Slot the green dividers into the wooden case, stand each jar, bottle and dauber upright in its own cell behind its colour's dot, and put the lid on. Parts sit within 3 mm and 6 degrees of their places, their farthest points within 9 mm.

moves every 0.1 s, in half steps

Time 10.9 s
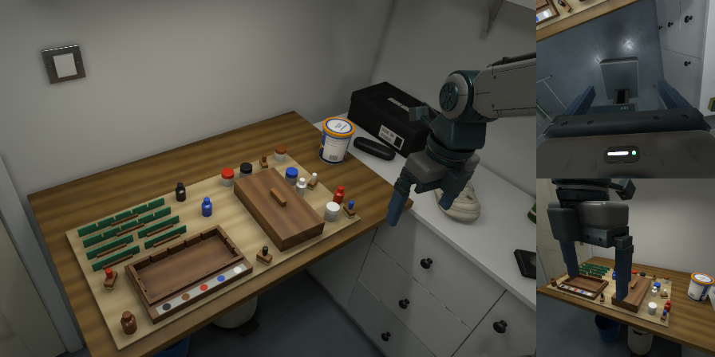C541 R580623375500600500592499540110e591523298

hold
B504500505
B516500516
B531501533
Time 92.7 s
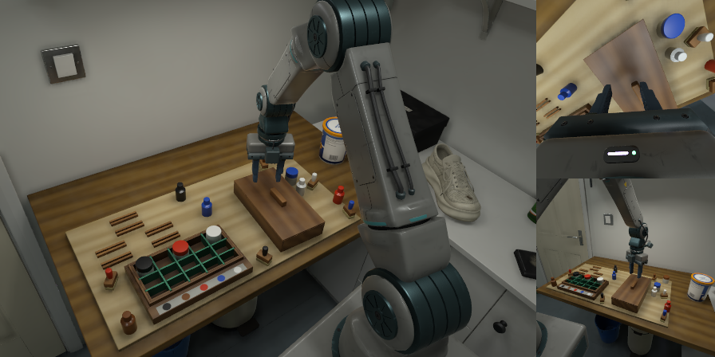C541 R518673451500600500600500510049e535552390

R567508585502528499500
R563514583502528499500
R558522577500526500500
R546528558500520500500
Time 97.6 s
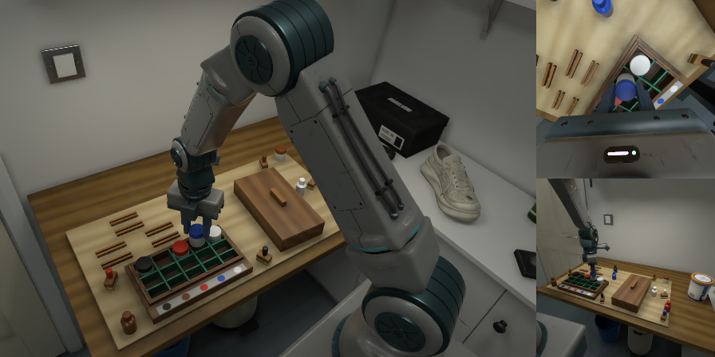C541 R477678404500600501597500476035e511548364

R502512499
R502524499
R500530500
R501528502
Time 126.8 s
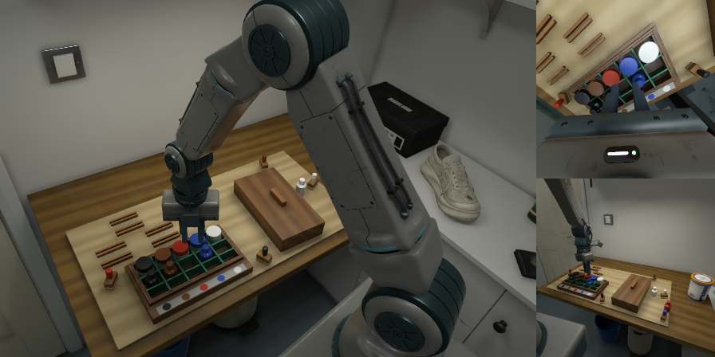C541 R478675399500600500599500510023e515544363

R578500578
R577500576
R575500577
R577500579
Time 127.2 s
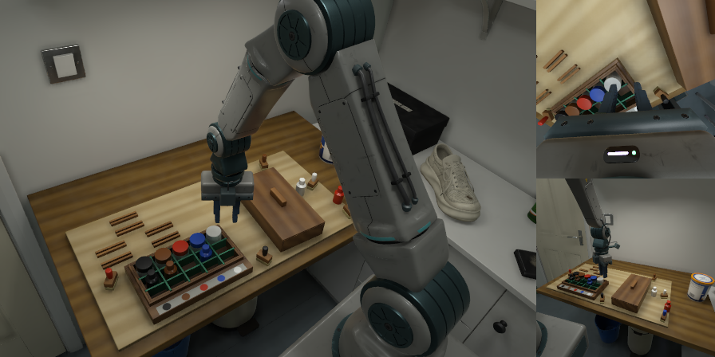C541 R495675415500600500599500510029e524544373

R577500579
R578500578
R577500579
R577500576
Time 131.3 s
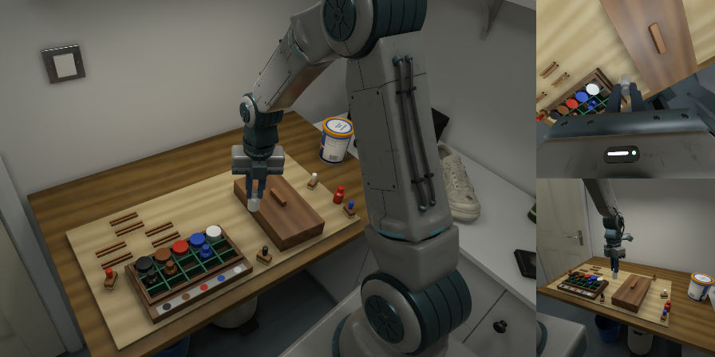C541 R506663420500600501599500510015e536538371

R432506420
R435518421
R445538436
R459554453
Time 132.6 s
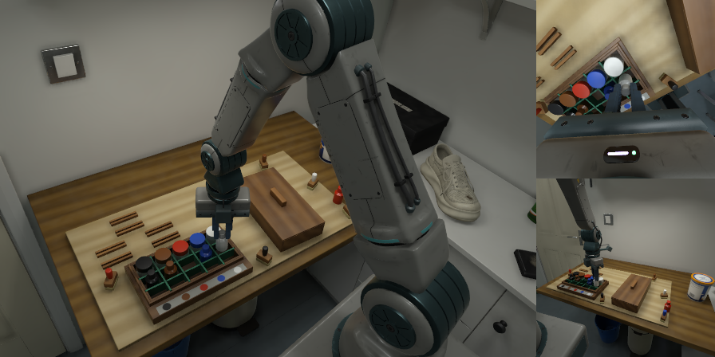C541 R491679403500600500599500510015e521543369

R500528500
R502520499
R500514500
hold
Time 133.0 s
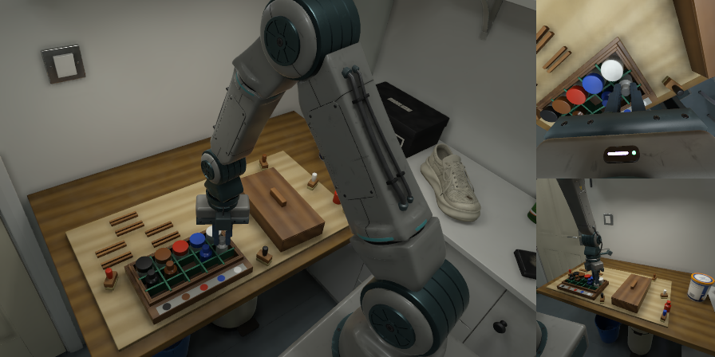C541 R491683403500600500599500510015e519546371

R500502500
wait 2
R500502500500500500510
R500502500500500500508
hold
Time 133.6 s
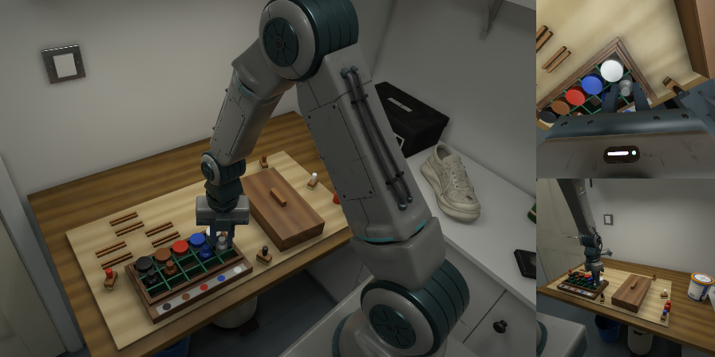C541 R491684403500600501599500510023e519546371

hold
R501486502
R500466500
R521458513
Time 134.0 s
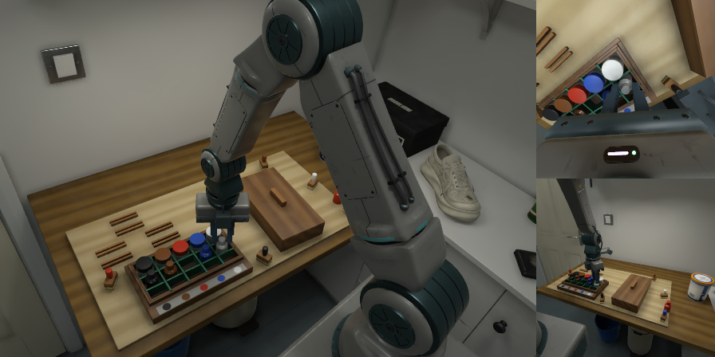C541 R491681403500600500599500510023e520544370

R552464535
R575478555
R587490562
R587498562500500500506
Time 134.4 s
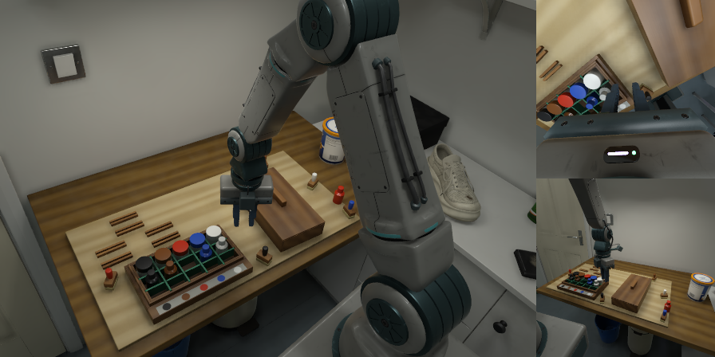C541 R506675413500600500599500510023e531541373

R587500562
R587500562
R587500562
R587500562
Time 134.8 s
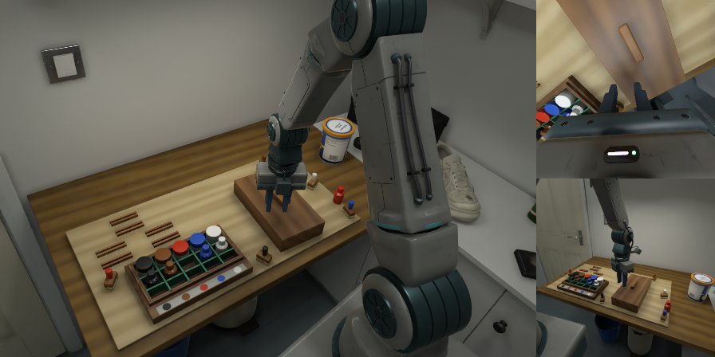C541 R525675426500600500599500510029e542542380

R589500561
R587500562
R587500562
R587502562
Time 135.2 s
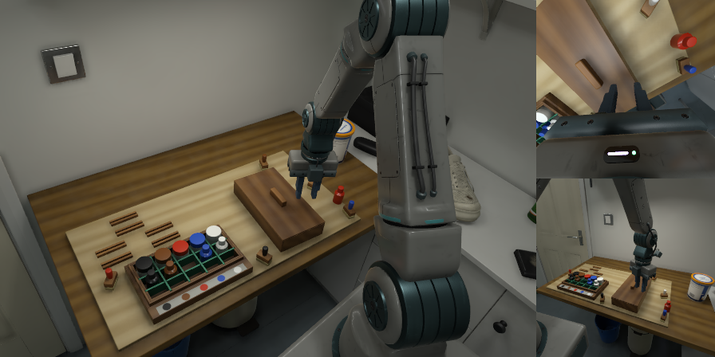C541 R544675439500600500599500510029e552545387

R587502562
R585504559
R581508557
R564510546
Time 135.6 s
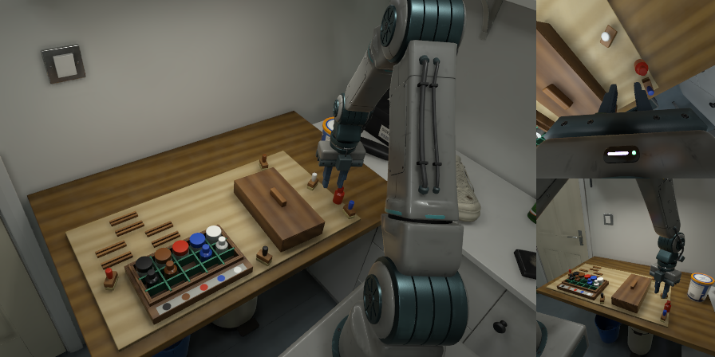C541 R563676452500600500599500510029e562550394

R542512530e528520520
R522510514e518514512
R508506504e506506506
R499500503e500502500
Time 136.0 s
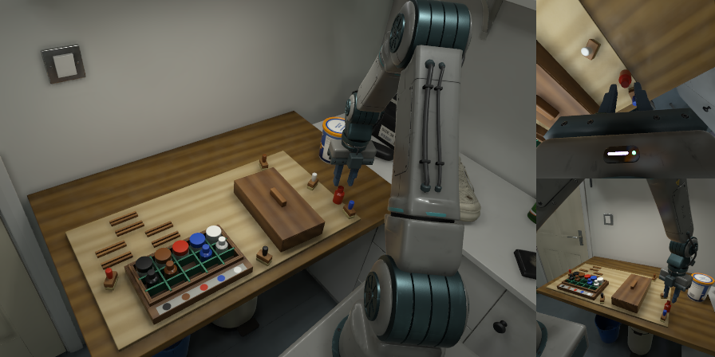C541 R569678456500600500599500510029e567553397

hold
hold
R500518500
R499536498
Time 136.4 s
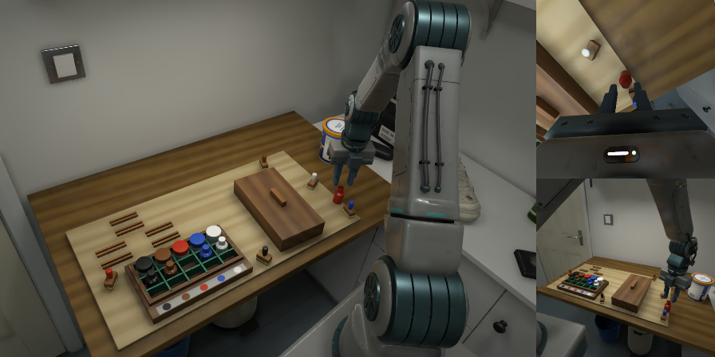C541 R569680456500600500599500510029e567554398

R500536500
R500524500
R500510500
hold
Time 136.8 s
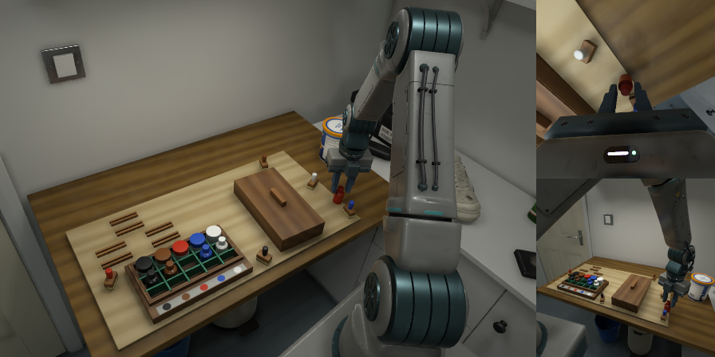C541 R569685456500600500599500510029e567557400

hold
R500500500500500500483
hold
hold
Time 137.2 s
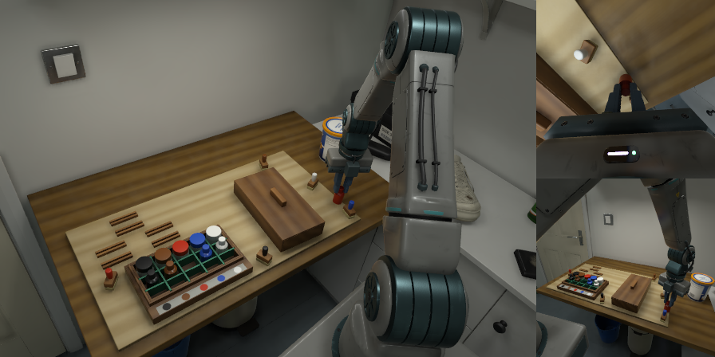C541 R569685456500600500599500510015e567557400

hold
R499496498
R498478497500500500496
R494454494
R477432484
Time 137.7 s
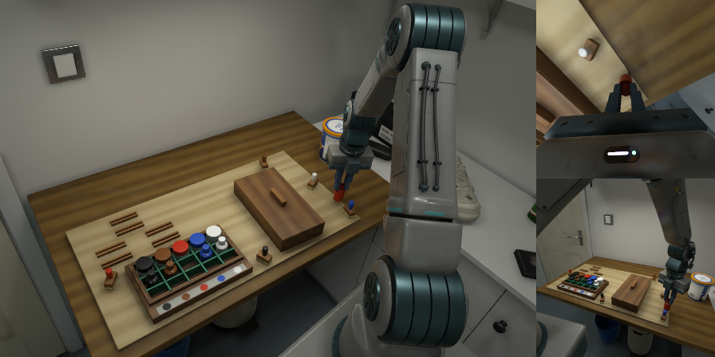C541 R568680456500600501599500510015e566554398

R458422470
R440430456
R427448448
R419466443
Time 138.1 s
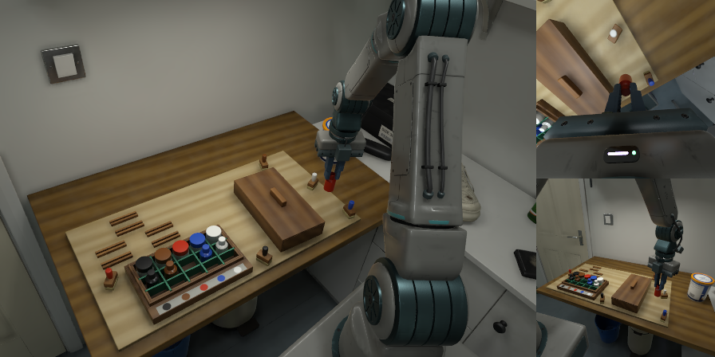C541 R554665446500600501599500510015e557541383

R414480440
R413490438
R413496438
R415498437
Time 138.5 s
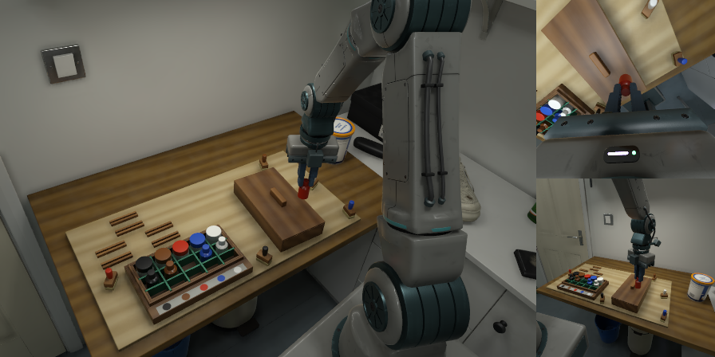C541 R537663434500600501599500510015e551538377

R413500438
R413500438
R413500438
R414500440
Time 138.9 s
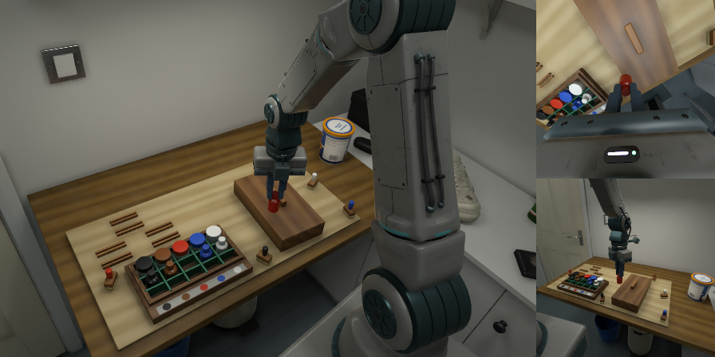C541 R518663421500600501599500510015e543535370

R415500437
R413498438
R413498438
R413500438
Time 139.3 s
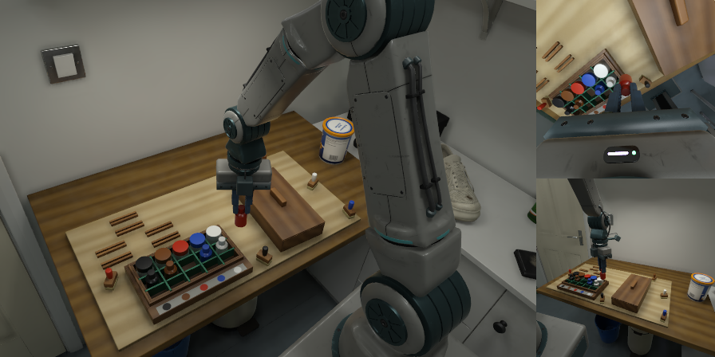C541 R499663408500600501599500510015e534535364

R413502438
R414506440
R418514442
R435538452
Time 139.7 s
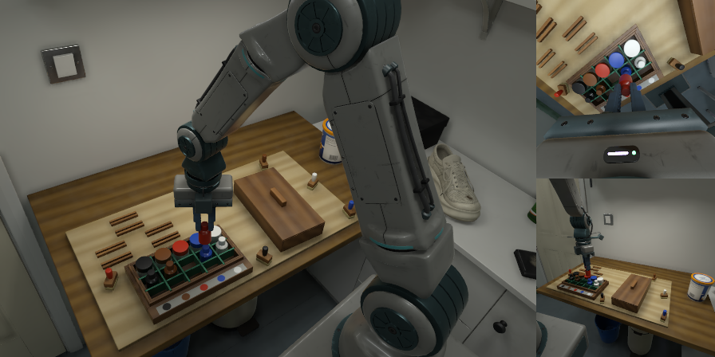C541 R480664394500600501599500510015e525537359

R455556468
R477552484
R492536496
R500518500
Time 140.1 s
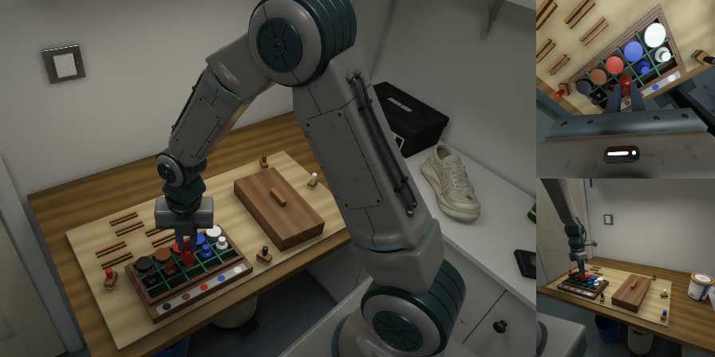C541 R474675390500600501599500510015e516543361

hold
hold
hold
R501514502
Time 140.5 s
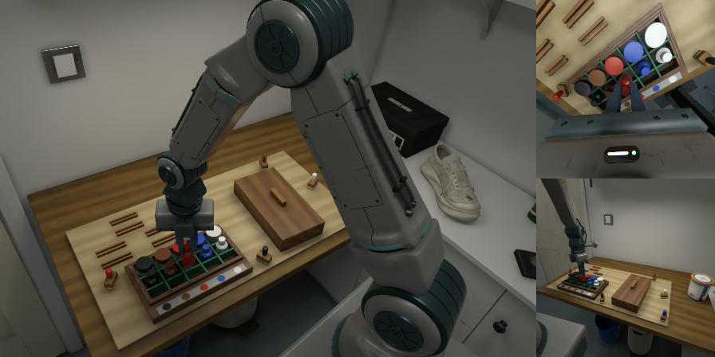C541 R474676390500600501599500510015e515543362

R501526502
R500530500
R502528499
R502522499
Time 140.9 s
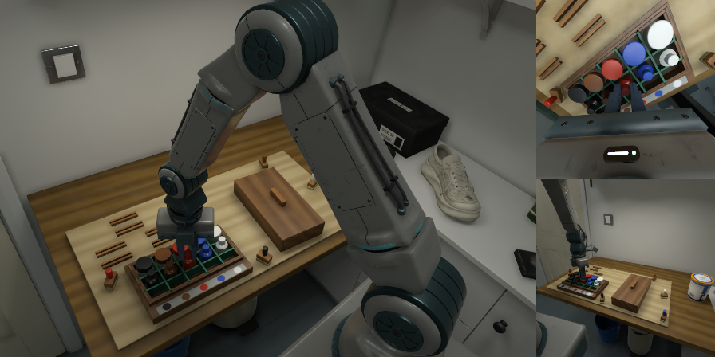C541 R474682390500600501599500510015e512547364

R500516500
hold
hold
R500502500500500500510
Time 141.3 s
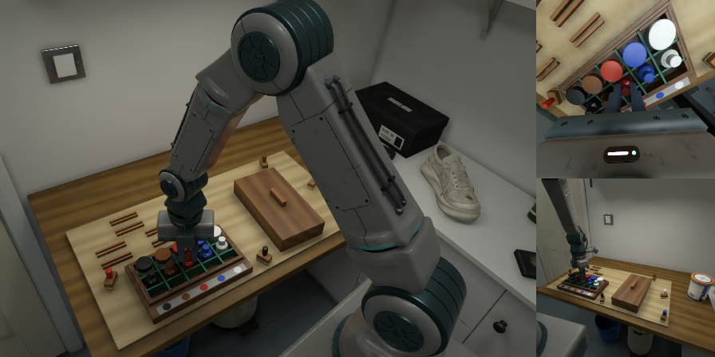C541 R474683390500600501599500510015e511548365

R500502500500500500508
hold
hold
R500494500
R500474500
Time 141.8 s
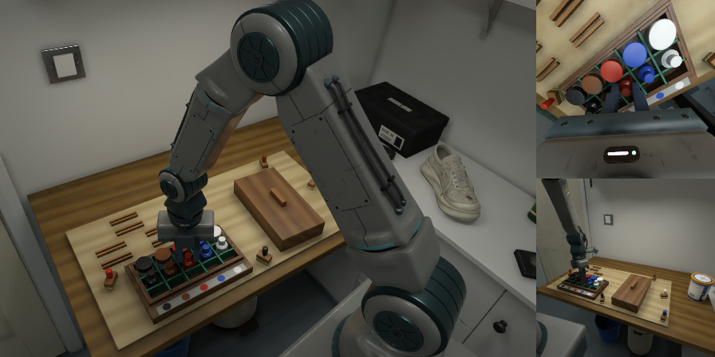C541 R474683390500600501599500510023e512547364

R506454506
R534456533500498500500
R561472563500496500500e554482534
R576488582499496498500
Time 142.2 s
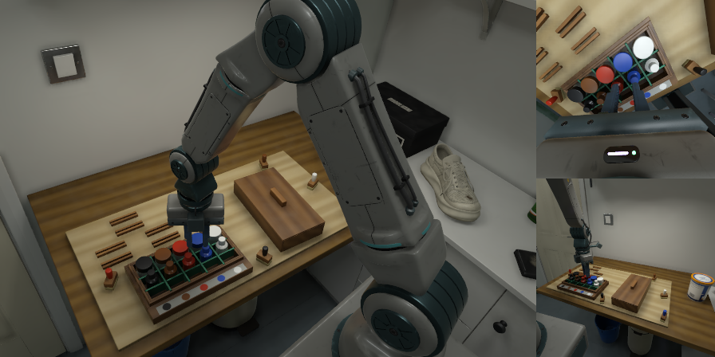C541 R480675397500600501599500512023e519543366

R578494585500494500503
R576498582500494500500
R578498580500496500500
R579500582500496500500
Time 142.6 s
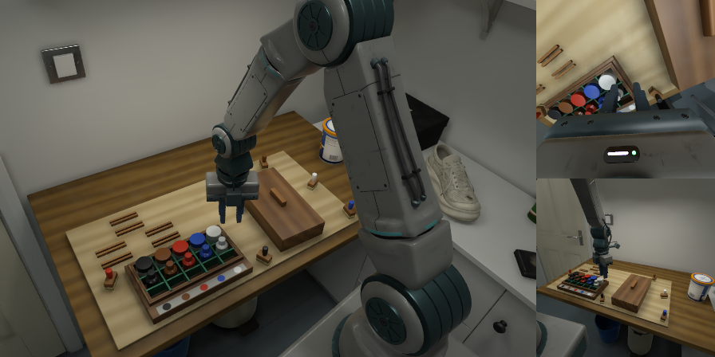C541 R498674414500600500599500515026e530543376

R579500582500494500500
R579500582500494500500
R577500583502496499500
R577500583502496499500
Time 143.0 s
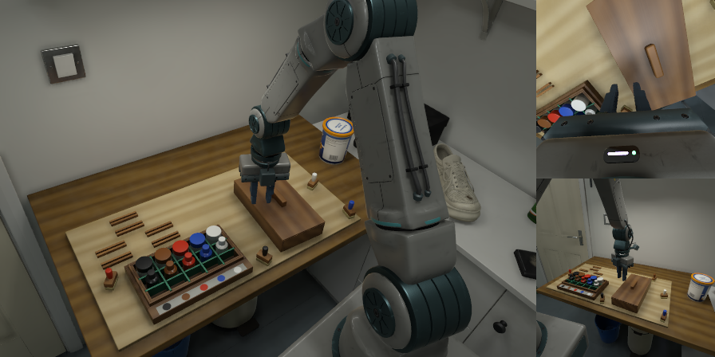C541 R515675432500600500598500519026e540545384

R577500583500494500500
R579500582500494500500
R579500582500496500500
R576502582502496499500
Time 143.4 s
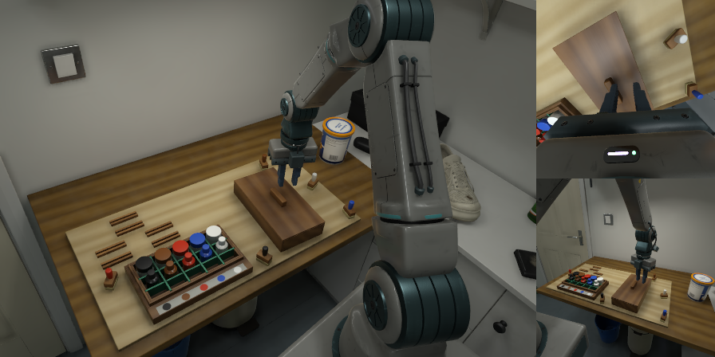C541 R532675450500600500597500523026e551550393

R576506582502496499500
R574510578500494500500
R568516570
R548520550
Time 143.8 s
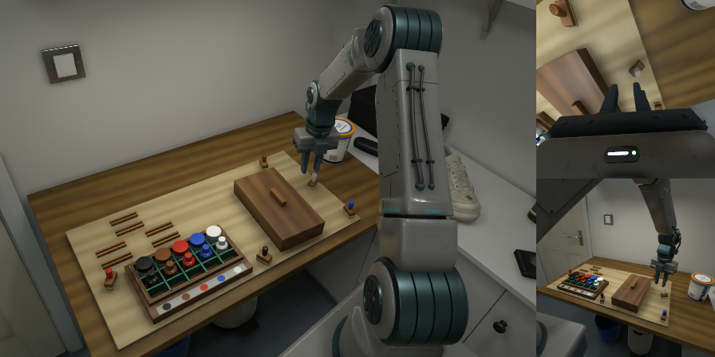C541 R548677466500600500596500526026e560558402

R526520528502498499500
R509512511
hold
hold
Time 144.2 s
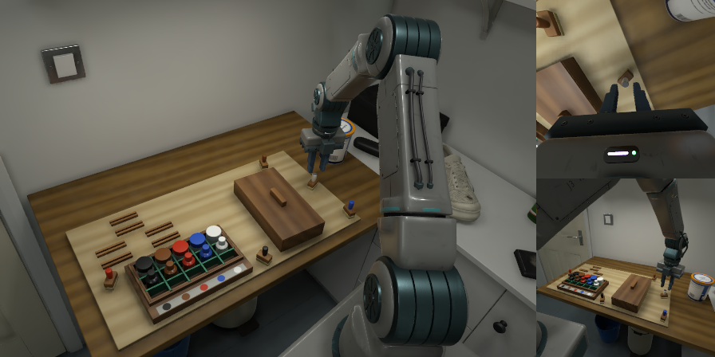C541 R552680470500600500596500527026e561562404

hold
hold
R500516500e507510507
R500532500
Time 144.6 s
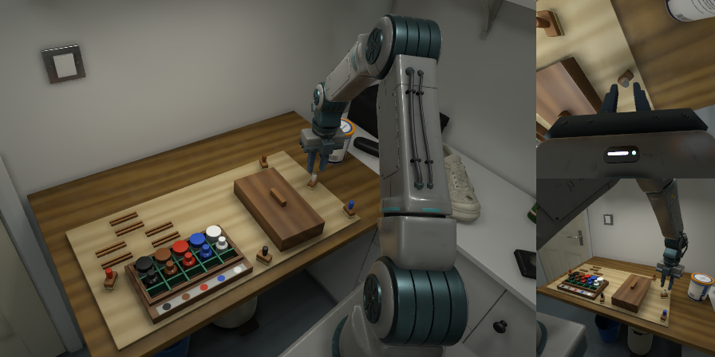C541 R552681470501600500596499527026e562562405

R500534500
R500524500
R500512500
hold
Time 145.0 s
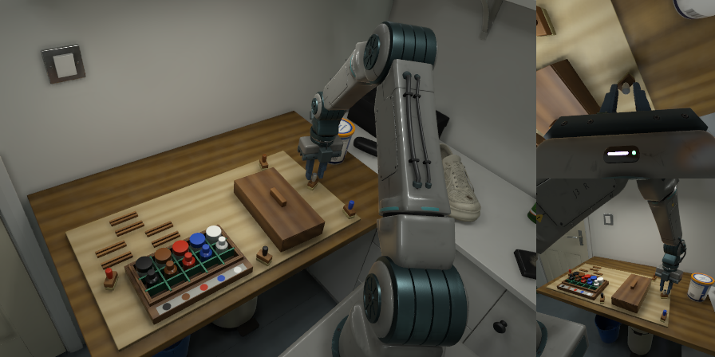C541 R552686470500600500596499527026e562566407

hold
R500500500500500500483
hold
hold
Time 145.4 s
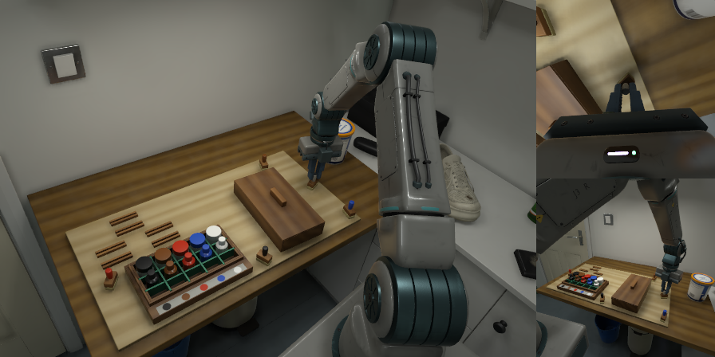C541 R552686470500600500596500527012e562566407

hold
R500496500
R499478498500502500496
R494456492
R483432478500504500500
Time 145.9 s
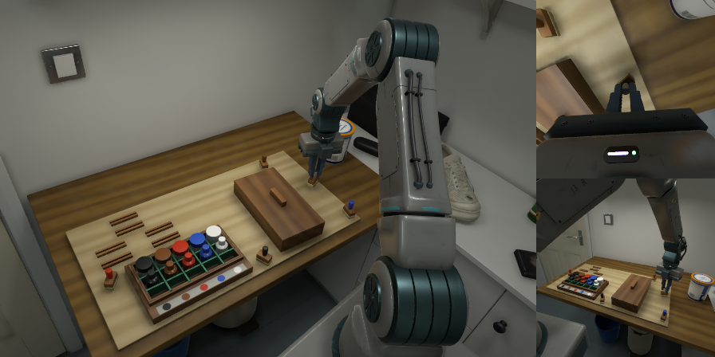C541 R551682470500600501596499526012e562562405

R471422460500508500500
R457430442500510500500
R448448429498510501500
R441466422498510501500
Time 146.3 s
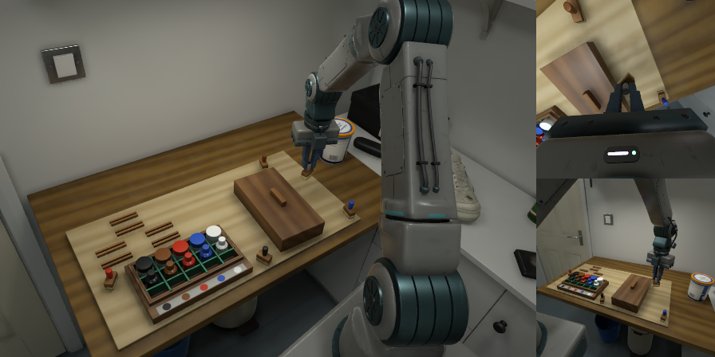C541 R543667458500600501598500520012e557549393

R439478416500512500500
R438488414499512498500
R436494415499510498500
R437500417498510501500
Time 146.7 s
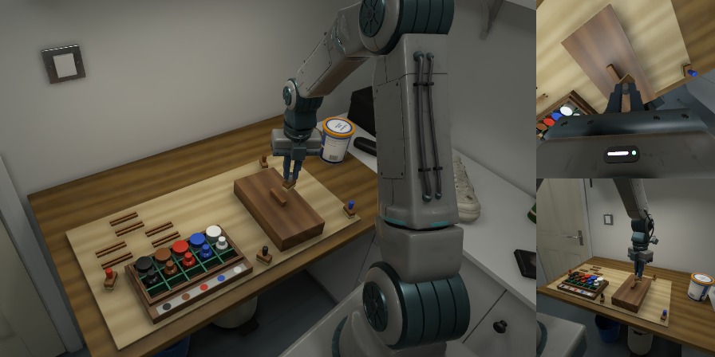C541 R529664440501600501599499512012e549541382

R438500414498512501500
R438500414500512500500
R436500415500510500500
R436500415498510501500
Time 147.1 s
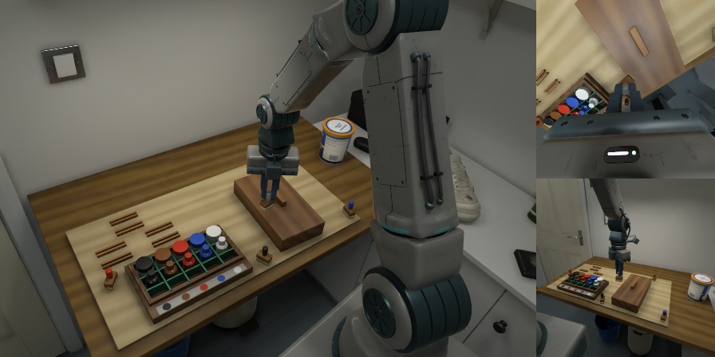C541 R515664422500600501600499504012e542537372

R438500414498512501500
R439506416500512500500
R440518420500510500500
R448538433500508500500
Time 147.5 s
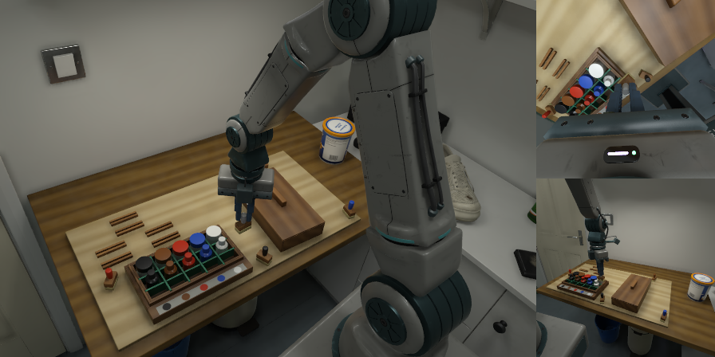C541 R501666404500600501600500495012e535535364

R461554449498508501500
R480552470498506501500
R493536490
R499518498
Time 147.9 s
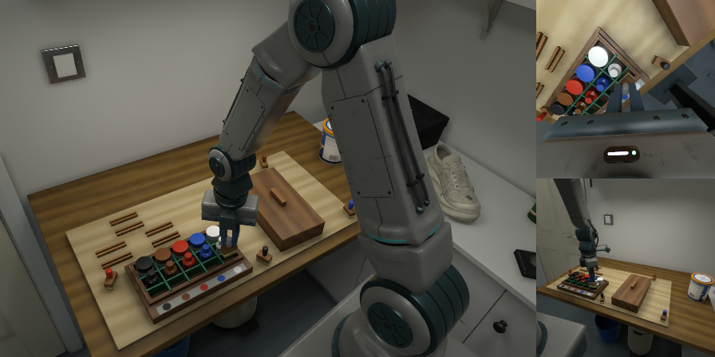C541 R496676396500600500600500491012e526539366

hold
hold
hold
R501512502
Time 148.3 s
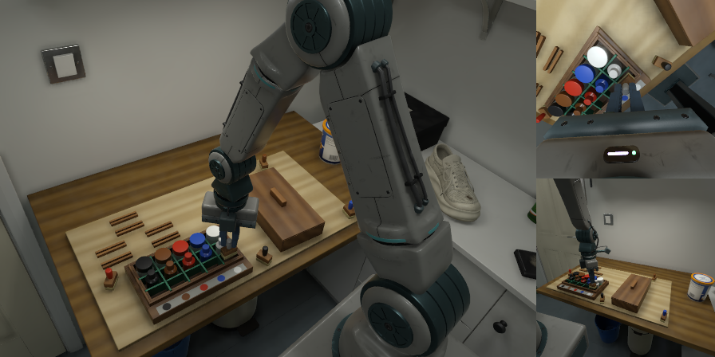C541 R496677396500600500600500491012e526540367

R500526500
R500532500
R500528500
R500522500
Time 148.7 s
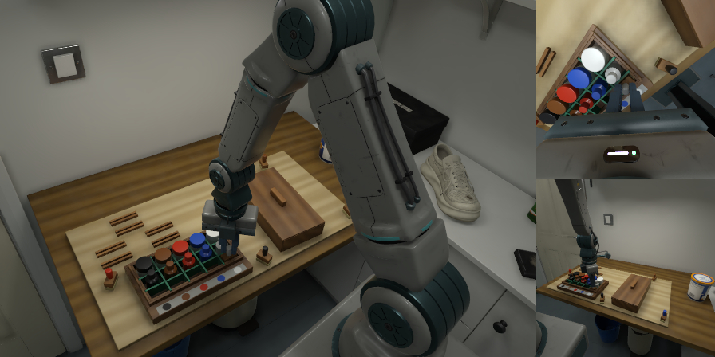C541 R496683396500600500600500491012e522543370

R501514502
R500506500
R500502500
hold
hold
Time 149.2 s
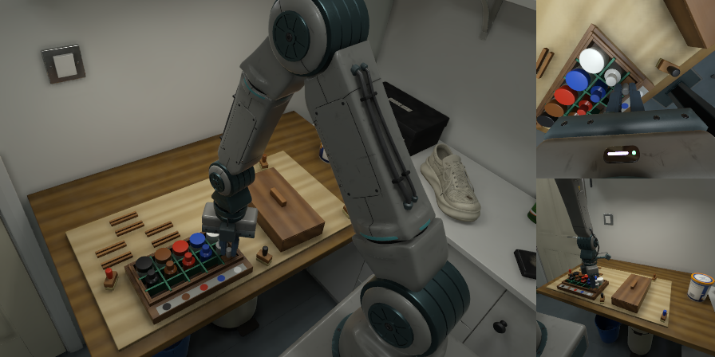C541 R496684396500600500600500491012e521545371

R500500500500500500510
R500500500500500500507
hold
hold
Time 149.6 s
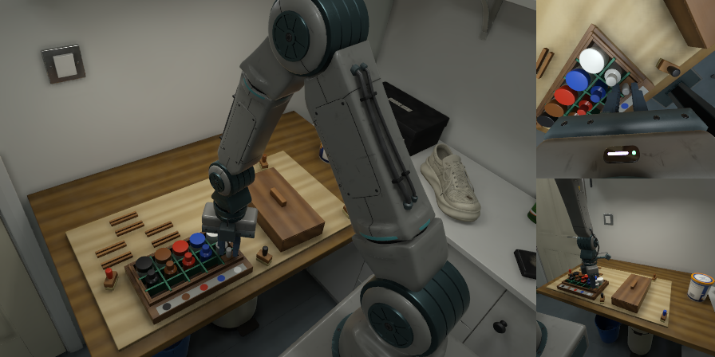C541 R496685396500600500600500491019e521545371

R500490500
R503472501
R522462504500502500500
R555464511
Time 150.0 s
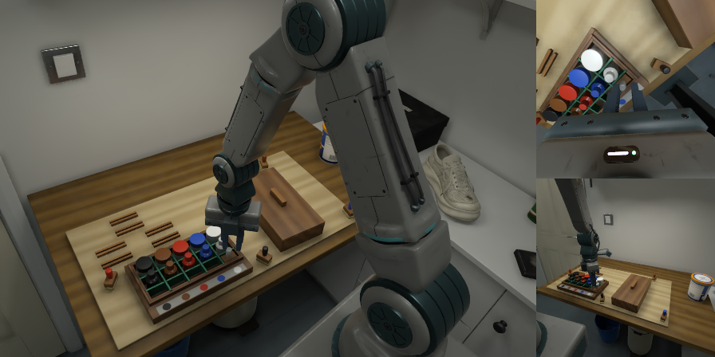C541 R499679397500600500600500490019e525541369

R579478514e560476503
R585494516e555486514
R569508514500500500506e536496517
R542514508e517504518
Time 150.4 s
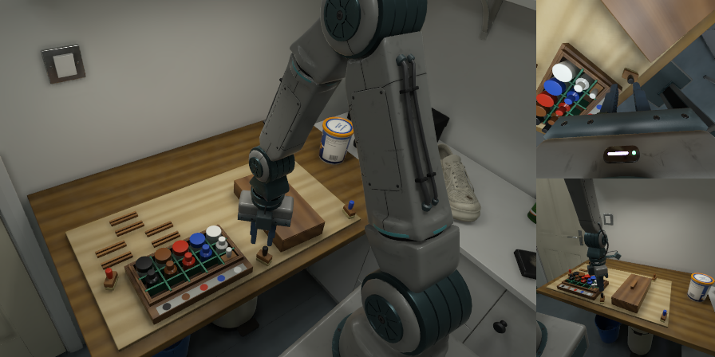C541 R515678400500600500599501490025e536538371

R519514504
hold
hold
R500500500
hold
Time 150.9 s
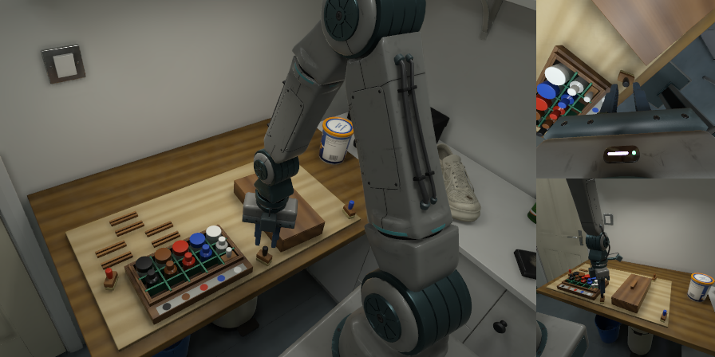C541 R516679400500600500599500490025e537539373

hold
hold
R500518500
R500534500
R500534500
